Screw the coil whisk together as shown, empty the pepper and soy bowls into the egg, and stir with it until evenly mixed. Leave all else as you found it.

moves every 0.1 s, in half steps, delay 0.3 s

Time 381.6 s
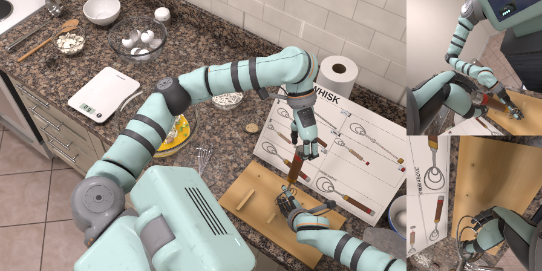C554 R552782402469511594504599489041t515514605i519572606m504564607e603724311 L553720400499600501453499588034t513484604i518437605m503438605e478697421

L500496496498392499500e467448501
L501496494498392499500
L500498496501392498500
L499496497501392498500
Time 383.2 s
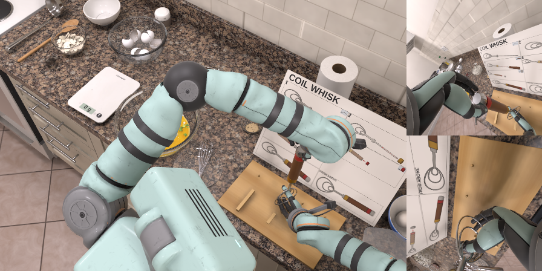C554 R552782402469511594504599489041t515514605i519572606m504564607e603724311 L553719399500600500531500405034t513484604i518437605m503438605e490653389

L501498494t500497500i500503500m500503500
L502498492t500494500i500508500m500505500
Li500510500m500505500
Li500505500m500505500
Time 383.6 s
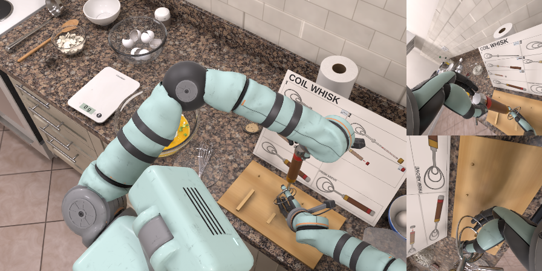C554 R551782402469511594504599489041t515514605i519572606m504564607e603724311 L553719399500600500530500405034t513484604i518437605m503438605e490653389

Lt500496500i500505500m500505500
L496496500500506500500t500499500i500502500m500501500
L497498498500544500500t500495499i500505499m500500499e472512544
L496498500498586499500t501492498i500507498m500501499
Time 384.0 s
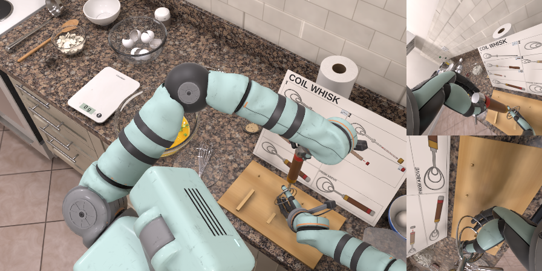C554 R552782402469511594504599489041t515514605i519572606m504564607e603724311 L554719398500600500530500405023t513479605i518444606m503444605e491653388

L495498501498604499500t501491498
L492496502499608497500t500491498i500507498
L493498500499610497500t500490497m501503499
L496498500500608500500i499508497
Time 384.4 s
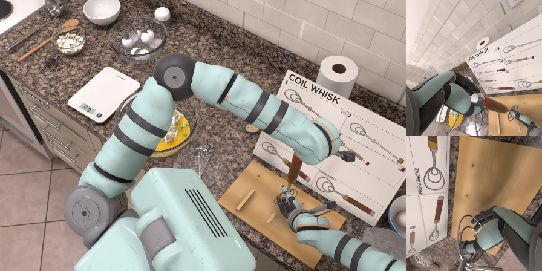C554 R552782402469511594504599489041t515514605i519572606m504564607e603725311 L554720398499600500487499401020t513478604i518446606m503445605e485655398

L497498501500608500500t500488497i499509497m500504499
L497498501498608499500
L497498501498608499500
L496498502498608499500
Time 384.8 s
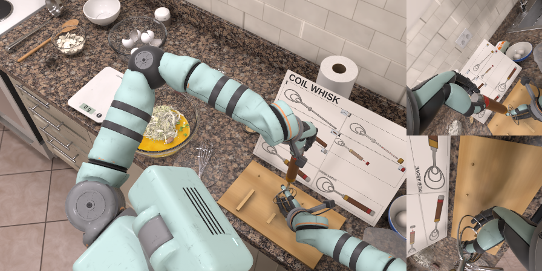C554 R551782402469512594504599489041t515514605i519572606m504564607e603724311 L553720399499600500418499443019t514477604i518446605m504445605e469669417

L496498502498608499500
L498498499498610499500
L499498497498610499500
L501498498498608499500
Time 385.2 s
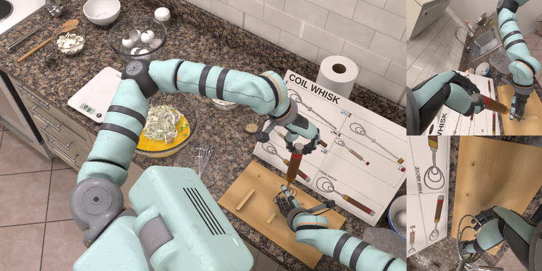C554 R551782402469512594504599489041t515514605i519572606m504564607e603724311 L553720399499600501402499521019t514477604i518447605m503445605e462687426

L499498497500610500500
L498496496500602500500
L500496496500564500500t499489497m501504498
hold
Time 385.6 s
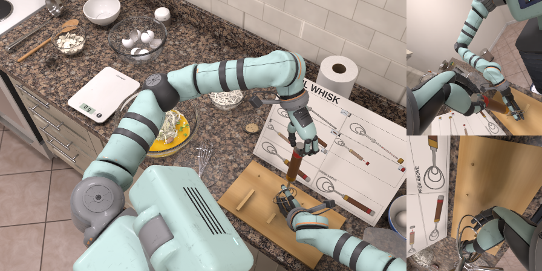C554 R551782402469512594504599489041t515514605i519572606m504564607e603724311 L553720400500600500449500586018t514477604i518447605m503445605e472697424

hold
hold
hold
hold
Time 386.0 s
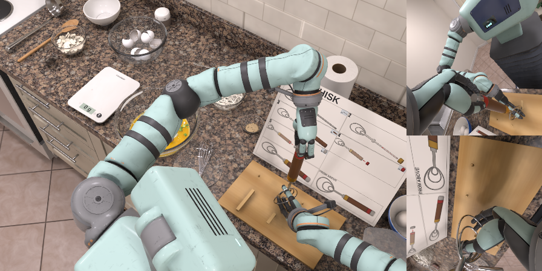C554 R552782402469512594504599489041t515514605i519572606m504564607e603724311 L553720400501600500486500599018t514477604i518447605m503445605e483696418

Lt499495499i500504499m500502499
Lt501500500i500501500m500501500
Lt500501500i500499500m500499500
Lt500501500i500498500m500498500
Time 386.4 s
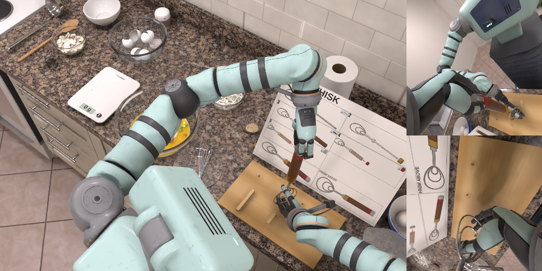C554 R551782402469512594504599489041t515514605i519572606m504564607e603724311 L553720400501600500486500599018t513477604i518447605m503445605e483696418

Lt499502500i500498500m500497500
Lt499503500i500497500m500497500
Lt499506500i500492500m500494500
L497498498t499504500m500496500
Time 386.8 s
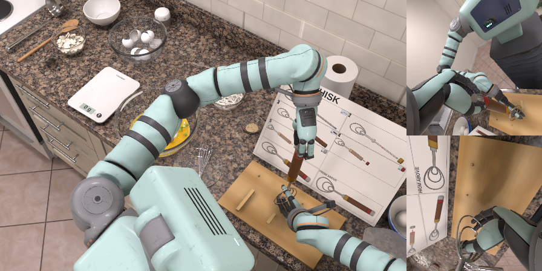C554 R551782402469512594504599489041t515514605i519572606m504564607e603724311 L553720400501600500486500599022t514478604i518445605m503443605e483696418

Li500496500
Lt500501500
L497496498500476500500t500501500
L497498498499432502500
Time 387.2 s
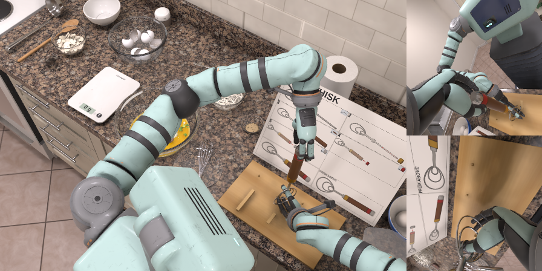C554 R551782402469512594504599489041t515514605i519572606m504564607e603724311 L553720400501600500486500599032t513483604i518439605m503438605e483696418

L494498499500402500500
L493496500501394498500
L494496499499392497500
L498496496499392497500e446462513
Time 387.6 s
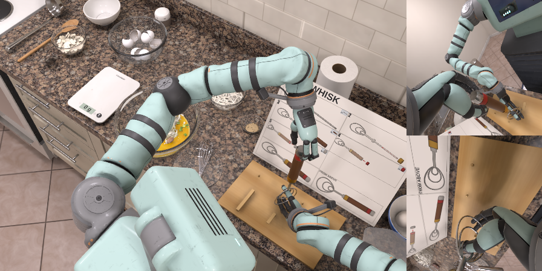C554 R552782402469511594504599489041t515514605i519572606m504564607e603724311 L553720399499600500453499588034t513484604i518438605m503438605e478697421

L500496496499392497500
L500496496499392497500
L500498496498392499500
L499494497500392500500
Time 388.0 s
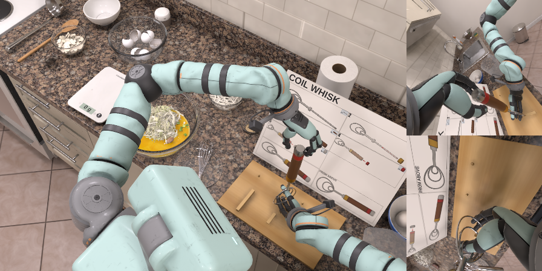C554 R551782402469512594504599489041t515514605i519572606m504564607e603724311 L552720400499600500403499526034t513484604i518438605m503438605e463691427

L499494497503390499500
L499496497503390499500
L499496497502392501500
L498494499502392501500
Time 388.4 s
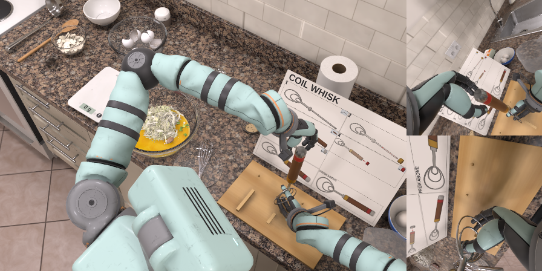C554 R551782402469511594504599489041t515514605i519572606m504564607e603724311 L553720399500600499415499447034t513484604i518438605m503438605e464675422

L498494499502390501500
L498494499503390502500
L498494499504416500500
L498494499503460499500
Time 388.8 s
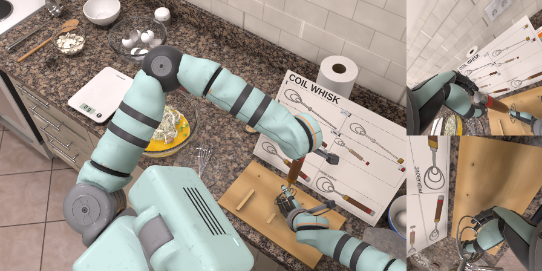C554 R551782402469511594504599489041t515514605i519572606m504564607e603724311 L553720399500600498482498402034t513484604i518438605m503438605e479658405

L496494500
L493496500
hold
hold
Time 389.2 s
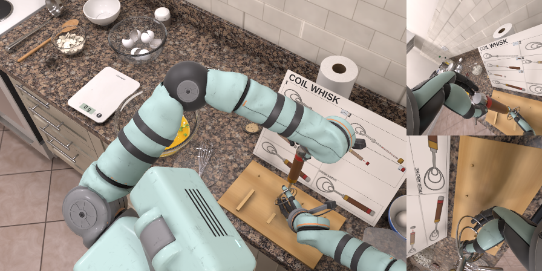C554 R552782402469511594504599489041t515514605i519572606m504564607e603724311 L554720399501600500531500405034t513484604i518438605m503438605e490652389

L502498492t500497500i500503500m500502500
L507498488t500492500i500505500m500508500
L505496491t500490500i500506500m500510500
Lt500496500i500506500m500505500
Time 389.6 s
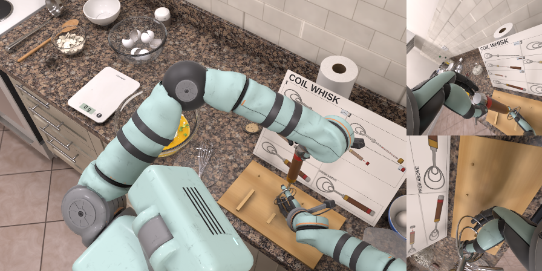C554 R551782402469512594504599489041t515514605i519572606m504564607e603724311 L553720399501600500531500405034t513484604i518438605m503438605e490652389

Lt500499500i500506500m501500500
L496498500500508500500t500497499i500502499m500501499e497510512
L496498500500546500500t501491498i499503499m500503499e473514547
L495498501500586500500t501490497i499503498
